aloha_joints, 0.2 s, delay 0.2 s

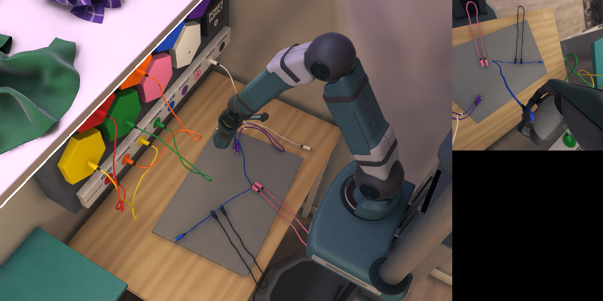R joints 3 28 124 6 -110, 532 -63 307, 46 -59 -66, 1 75 -66, 0, tips 18 36 106, 18 57 108, 6 45 63. Torso joints 836. Base. Camera 95 682 1493, 27 -48 -83, -86 -51 1
[0.056, 0.487, 2.168, 0.106, -1.927, 0.00, 0.018, 0.036, 0.106, 0.018, 0.057, 0.108, 0.006, 0.045, 0.063, 0.836, 0.000, 0.000, 0.000]

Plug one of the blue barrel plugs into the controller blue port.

[0.055, 0.693, 1.781, 0.295, -1.946, 0.01, 0.020, 0.053, 0.096, 0.022, 0.040, 0.096, 0.006, 0.044, 0.064, 0.836, 0.000, 0.000, 0.000]
